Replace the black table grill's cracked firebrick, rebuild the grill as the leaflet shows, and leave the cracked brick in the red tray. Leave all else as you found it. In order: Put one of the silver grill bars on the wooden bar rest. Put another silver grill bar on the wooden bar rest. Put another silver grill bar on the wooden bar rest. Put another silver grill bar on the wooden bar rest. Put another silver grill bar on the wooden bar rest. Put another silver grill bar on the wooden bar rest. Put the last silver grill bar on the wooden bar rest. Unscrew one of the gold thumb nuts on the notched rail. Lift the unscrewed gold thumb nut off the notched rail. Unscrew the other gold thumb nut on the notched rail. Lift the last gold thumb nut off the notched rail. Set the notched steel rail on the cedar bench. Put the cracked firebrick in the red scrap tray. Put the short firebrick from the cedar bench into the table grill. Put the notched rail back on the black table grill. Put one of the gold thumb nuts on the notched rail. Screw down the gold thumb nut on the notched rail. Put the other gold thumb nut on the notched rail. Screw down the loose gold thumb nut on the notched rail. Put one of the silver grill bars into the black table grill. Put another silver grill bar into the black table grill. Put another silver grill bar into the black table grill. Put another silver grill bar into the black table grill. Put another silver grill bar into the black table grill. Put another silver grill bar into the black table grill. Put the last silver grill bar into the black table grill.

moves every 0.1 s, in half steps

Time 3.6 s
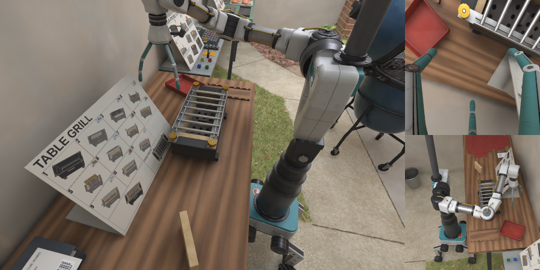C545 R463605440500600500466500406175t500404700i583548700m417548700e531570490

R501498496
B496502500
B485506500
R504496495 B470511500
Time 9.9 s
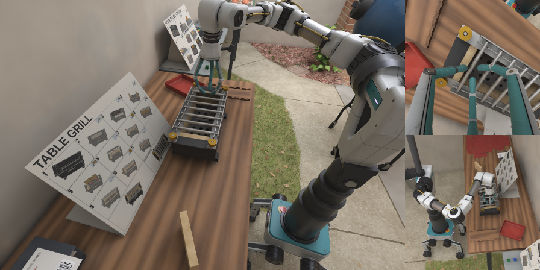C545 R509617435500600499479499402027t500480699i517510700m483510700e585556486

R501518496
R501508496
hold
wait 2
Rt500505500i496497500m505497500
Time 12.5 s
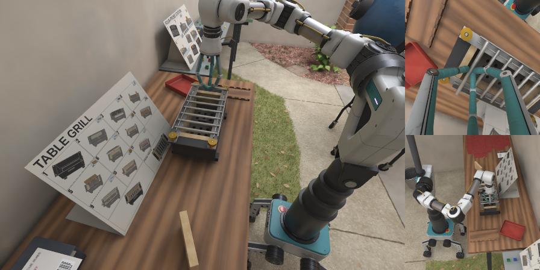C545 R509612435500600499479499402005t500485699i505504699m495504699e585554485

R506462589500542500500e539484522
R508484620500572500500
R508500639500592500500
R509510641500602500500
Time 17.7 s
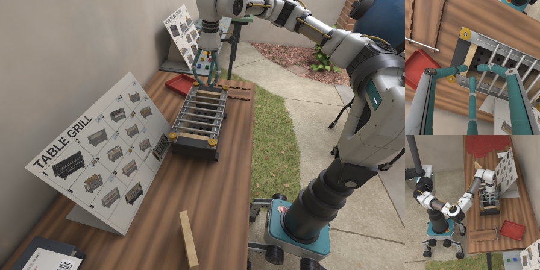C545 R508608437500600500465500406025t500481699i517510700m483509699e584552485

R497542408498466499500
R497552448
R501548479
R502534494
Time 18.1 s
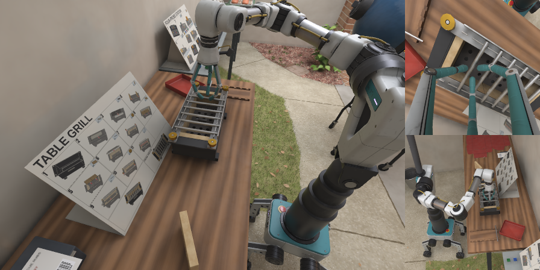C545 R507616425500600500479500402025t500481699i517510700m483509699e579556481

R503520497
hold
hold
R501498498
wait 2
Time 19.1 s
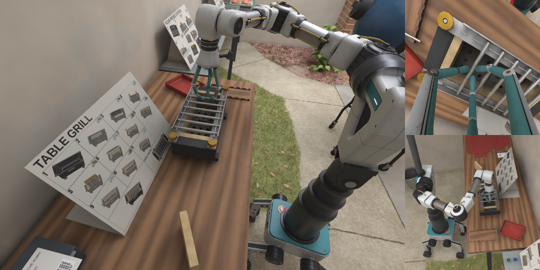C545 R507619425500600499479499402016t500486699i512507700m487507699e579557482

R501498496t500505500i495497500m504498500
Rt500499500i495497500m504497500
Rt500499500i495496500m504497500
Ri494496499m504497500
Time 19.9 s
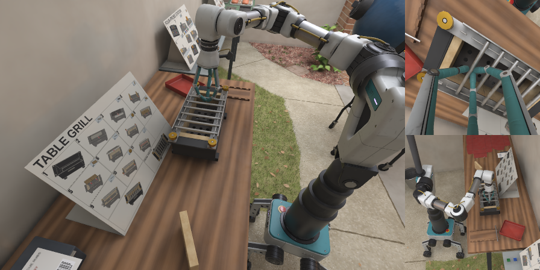C545 R507619425500600499479499402007t500485700i506504700m495504700e579557481

Ri491494497
Ri492494497
hold
hold
R501484498
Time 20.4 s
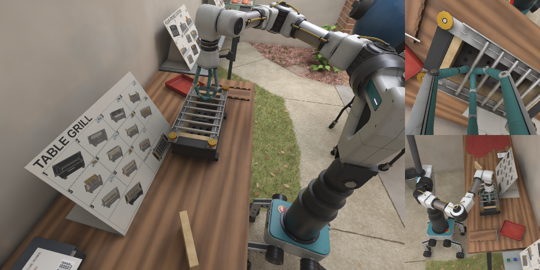C545 R507619425500600499479499402005t500486699i504504700m495504699e579557481

R501472498
R501454496e501476496
R503444499e505470498
R505440515500502500500
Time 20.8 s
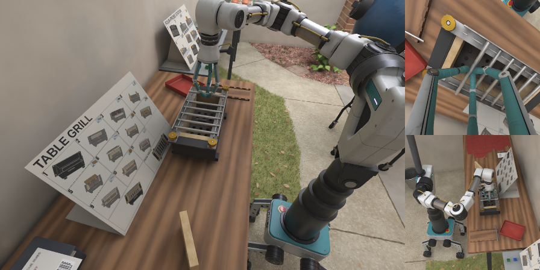C545 R507613425500600499479499402005t500486699i504504700m494504699e579554481

R509444539500508500500
R519462579500530500500
R524480611500554500500
R530496632501576498500e573508551
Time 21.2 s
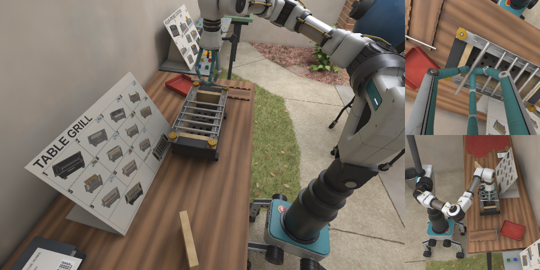C545 R509606436500600499465499406005t500486699i504504700m494504699e586552485

R531502640501588498500e576504548
R530506642503594499500
R531512640502596501500
R530532632502596501500
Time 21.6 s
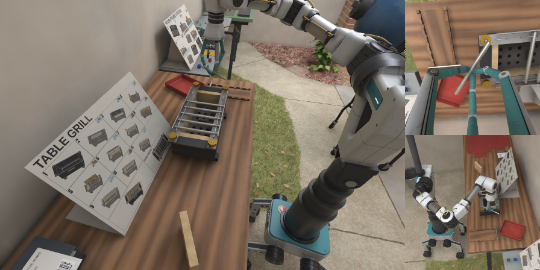C545 R514607458500600499427500432005t500486699i504504700m494504699e598553493

R527556620502596501500
R524584606503596499500e552540527
R521602590501594498500e545542522
R518612574501584498500e538542518
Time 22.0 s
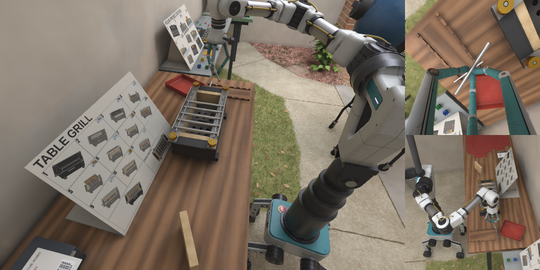C545 R518620480500600499401500489005t500486699i504504700m494504699e608559498

R514608562502568501500e527544514
R511592540502544501500e520536509
R507572522
R504542508
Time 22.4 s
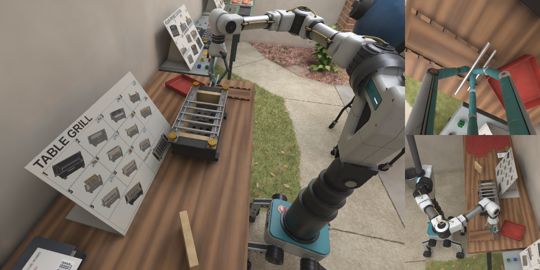C545 R520637489500600499402501520005t500486699i504504700m494504699e612565500

R503520499
R501504498
hold
hold
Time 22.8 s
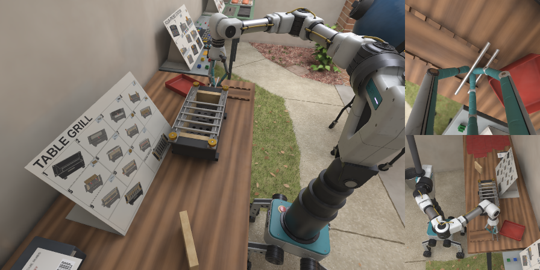C545 R520640489500600500402500520005t500486699i504504700m494504699e612566500

hold
R501510496500498500500
R501524498500496500500
R501534498
R501532498
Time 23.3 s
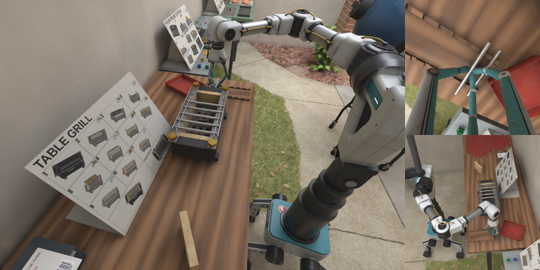C545 R520643489500600500402500519005t500486699i504504700m494504699e612567500

R499520497
hold
hold
hold
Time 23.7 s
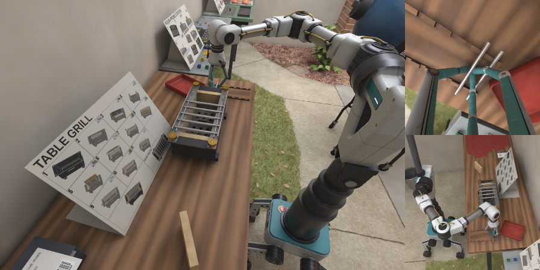C545 R520647490500600500402500519005t500486699i504504700m494504699e611569500

Rt500506498i495496497m505497498
R501496496t500502499i502500499m499500499
Rt500497500i510504500m492504500
Rt500496500i512505500m490505500
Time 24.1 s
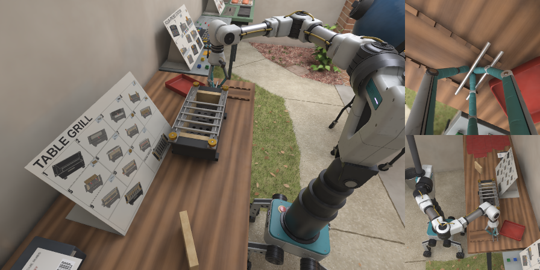C545 R520647489500600500402500519014t500484699i510506699m490506699e611569500

Rt500496500i512505500m490505501
Ri505503500m496502500
Ri501501500m499501500
hold
R503486499
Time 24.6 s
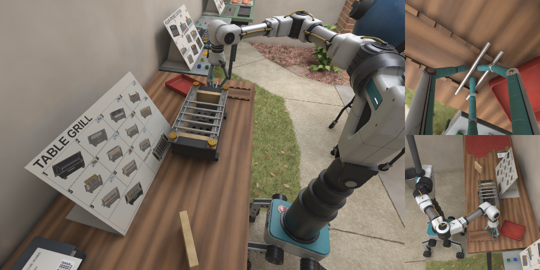C545 R520646489500600500402500519026t500481699i517510699m484510699e611569500

R503468499
R501444492500498500500
R497424480500494500500e497472497
R492408457500480500500e487462493
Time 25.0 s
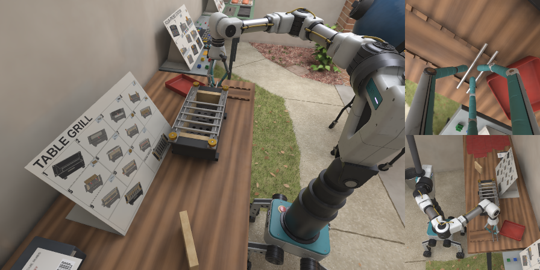C545 R520637488500600499401500517026t500481699i517510699m484510699e611566500

R486394427500456500500
R484386403500432500500
R479380391500414500500
R477388379500406500500
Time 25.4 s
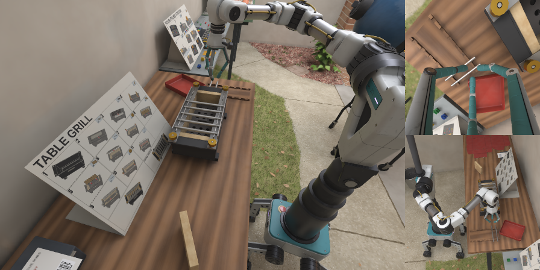C545 R516618472500600500403500477026t500481699i517510699m484510699e606559497

R475406368500402500500
R473432355500402500500
R472460346500402500500e423472454
R470480339500402500500
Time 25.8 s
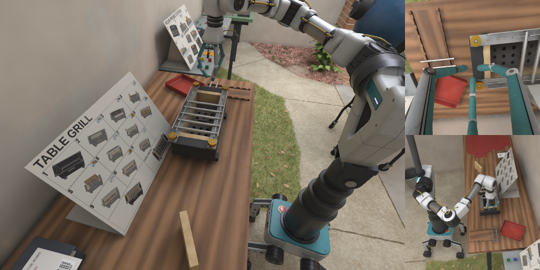C545 R512608448500600500431500428026t500481699i517510699m484510699e594553491

R469492336500402500500
R470502341500412500500
R473514350500432500500e419502435
R479530380500456500500
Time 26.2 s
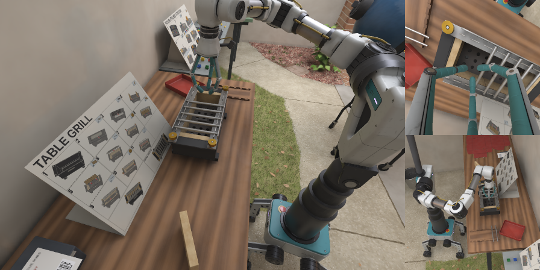C545 R506609422500600500473500404026t500481699i517510699m484510699e578551480

R488546421498476499500
R495554460
R501546485
R501528496499500502500
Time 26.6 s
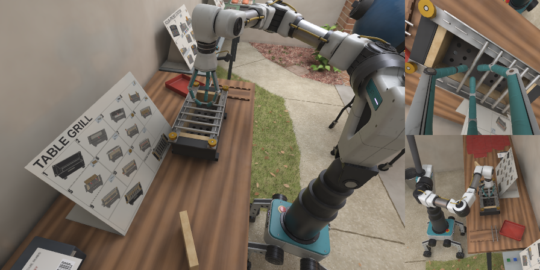C545 R505617415501600500480500402026t500481699i517510699m484510699e573555476

R503514499
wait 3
R501498496
hold
hold
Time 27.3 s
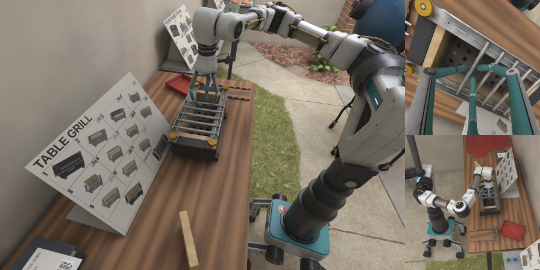C545 R505619415500600500480500402026t500481699i517510699m484510699e573556476

Rt500504500i497498500m503498500
hold
Rt500504500i497498500m503498500
Rt500504500i497498500m503498500
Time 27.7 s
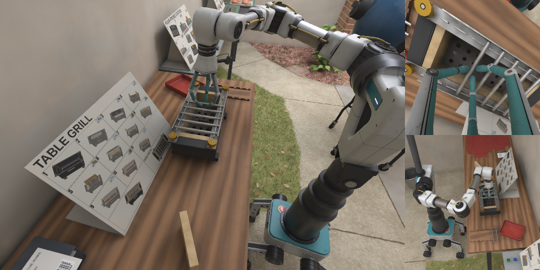C545 R505619415500600500480500402018t500485699i514508699m487508699e573556476

Rt500504500i497498500m503498500
Rt500499500i497498500m503498500
Rt500499500i496498500m503498500
Rm499500500
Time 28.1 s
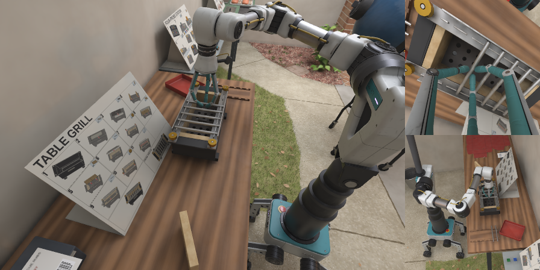C545 R505619415500600500480500402013t500485700i510506699m490506699e573556476

Ri496498500
Ri496497500
Ri496497500
Ri496497500
Ri499498499
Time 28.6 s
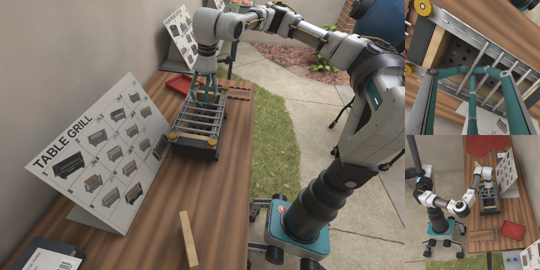C545 R505619415500600500480500402012t500484700i507505700m488507699e573556476

Rt500506498i494496497m505497498
Rt500507498i493495497m507496498
hold
hold
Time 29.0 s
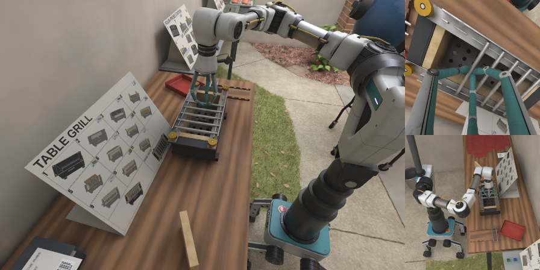C545 R505619415500600500480500402007t500486699i504504699m492505698e573556476

Rm502498499
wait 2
R501486498
R501472498
R501454496
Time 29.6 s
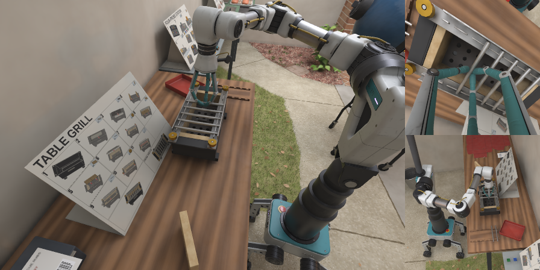C545 R505617415500600500480500402006t500486699i503504699m492505698e573555476

R502444501
R508440518500504500500
R516444544500510500500e532476524
R531460585500530500500e559484549
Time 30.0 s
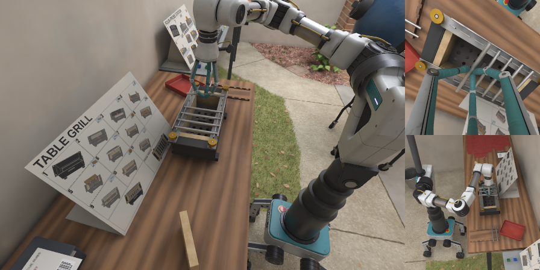C545 R505609417500600500478500402006t500486699i503504699m492505698e575551477

R543482619500554500500e581494565
R549496643501574498500
R554502653501588498500
R553504655501594498500
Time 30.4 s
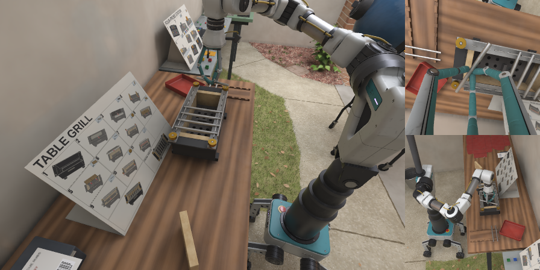C545 R513606441500600499443499418006t500486699i503504699m492505698e590551488

R553508655501596498500e603516558
R551520650503596499500e599518550
R549540643502596501500e592524541
R542574625503596499500
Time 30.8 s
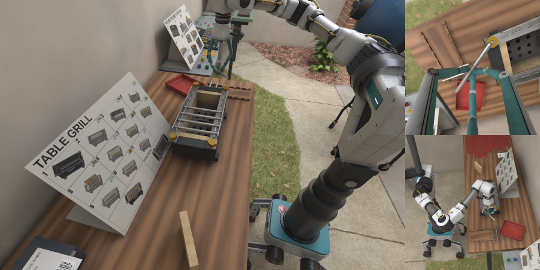C545 R522610467500600499408500461006t500486699i503504699m492505698e607554497

R538604607501594498500
R530620587503582499500
R526618571502568501500
R519600547502544501500
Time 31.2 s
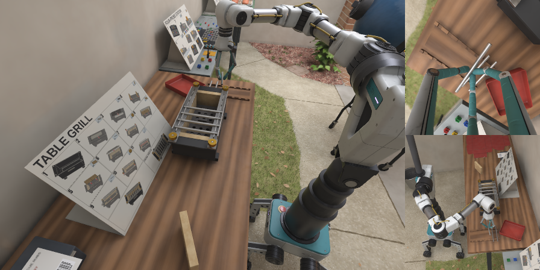C545 R527626482501600499400501506006t500486699i503504699m492505698e617562501

R512578526
R505548510502508501500
R502524501i497494498m503498499
R503506499
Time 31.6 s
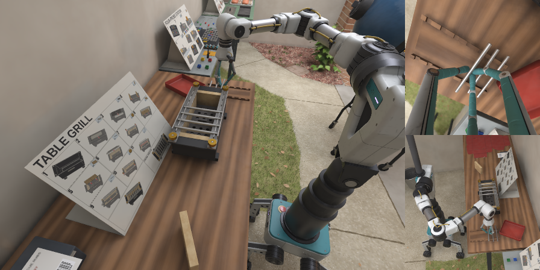C545 R528640488501600500402501521006t500486699i503504699m492505698e619567502

hold
hold
hold
R499510496504496499500e498496499
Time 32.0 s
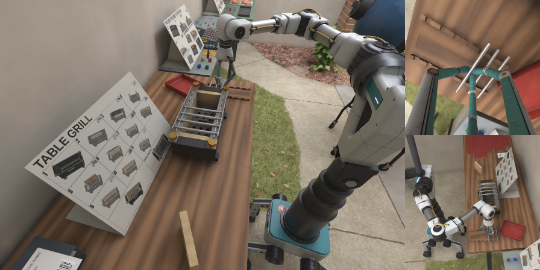C545 R529640488500600500402500521006t500486699i503504699m492505698e619567502

R498522495509494499500
R499530496509494499500
R501530496507496498500
R503522497
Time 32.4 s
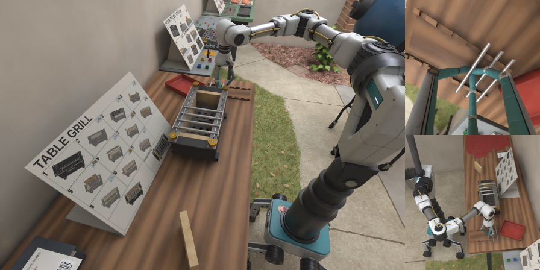C545 R528645488501600504402500518006t500486699i503504699m492505698e618567502

hold
hold
hold
R501496498t500504499i497496498m502498499
Rt500501500i499499500m501499500
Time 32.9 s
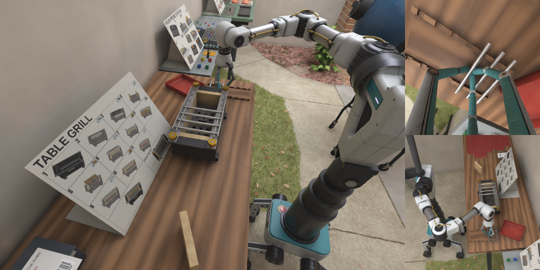C545 R528646488501600505402501517006t500486699i503504699m492505698e618568502

Rt500499500i501500500m499500500
Rt500499500i501501500m499501500
Rt500498500i502501500m498501500
Rt500498500i503501500m497501500
Rt500495500i507503500m495503500
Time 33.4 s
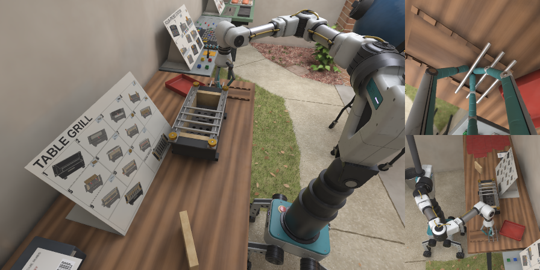C545 R528646488501600505402501517013t500482700i506506699m490506698e618568502

Rt500497500i510504500m495503501
R501492498t500499500i509503500m496502501
R501476498t500502500m497501501
R500454494
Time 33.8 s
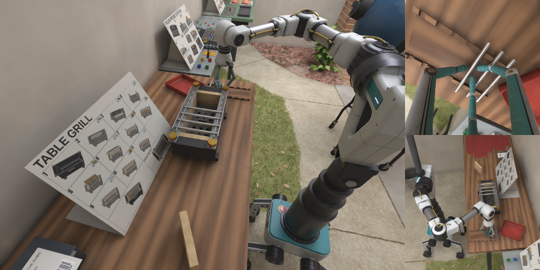C545 R528644488501600505402500517024t500481700i516509699m485509699e618567502

R497432484500498500500
R494418470500492500500
R484404443500474500500
R476394417500454500500e462460487
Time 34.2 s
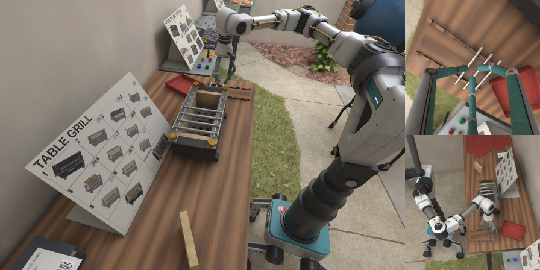C545 R526631482501600504400500509024t500481700i516510699m484509699e616564501

R472388399498434499500e450452480
R469388389498422499500
R466398380496416499500
R463416370496416499500
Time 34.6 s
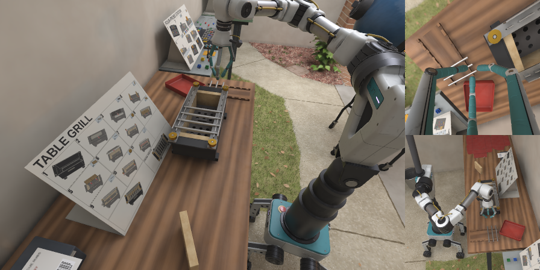C545 R522615466499600504404500471024t500481700i516510699m484509699e607555497

R459444360496414499500e417472458
R457468353496414499500e413480452
R456486349499414497500e406486443
R455494346499416497500e402492435
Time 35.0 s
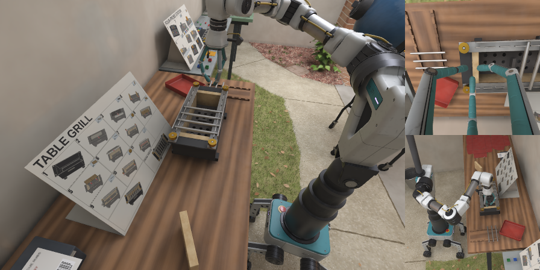C545 R513608439499600501436500424024t500481700i516510699m484509699e591551489

R454496343498416499500e402498429
R455500346496422499500e406502424
R460510356496438499500e413504422
R466526373498458499500
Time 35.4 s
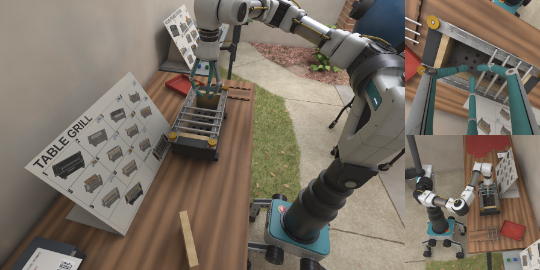C545 R505609413500600500473500404024t500481700i516510699m484509699e574550476

R478544414
R487552453
R496546482499498502500
R502534494
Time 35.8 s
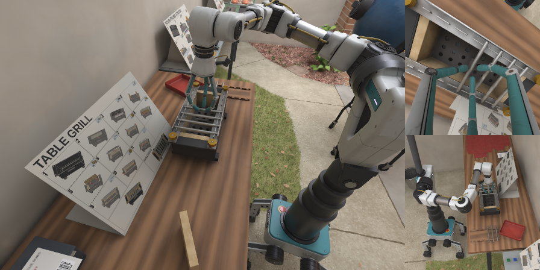C545 R503616405500600500479500402024t500481700i516510699m484509699e568554470

R501518496
hold
hold
hold
Rt500501500
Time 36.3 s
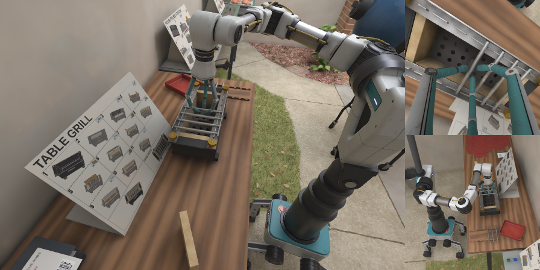C545 R503619405500600500479500402024t500481700i516510699m484509699e568555470

Rt500506500i496498500m504498500
hold
Rt500502500i496498500m504498500
Rt500499499i496497500m504498500
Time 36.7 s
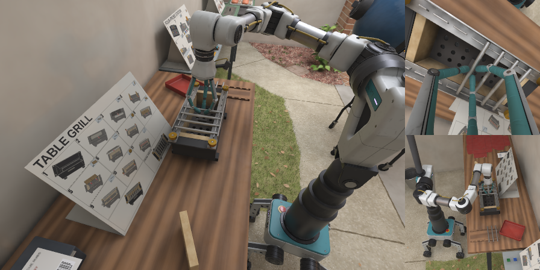C545 R503619405500600500479500402015t500485700i512507699m488507699e568555470

Ri496497500m504498500
Ri496497500m504497500
Ri496497500m504497500
R503498499i496497500m504497500
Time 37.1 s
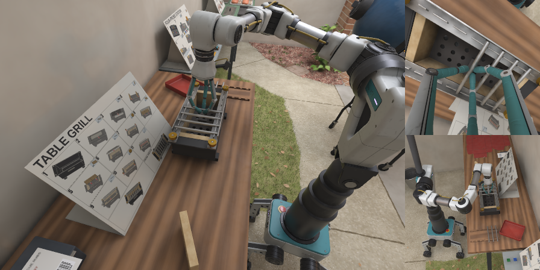C545 R503619405500600500479500402009t500483699i507504700m493504700e568555470

Rt500499500i500500499m505497500
Rt500501500i498499499m502499499
Rt500506498i493496497m506496497
Ri492495497m506495496
Rm507495497
hold
Rm506496497
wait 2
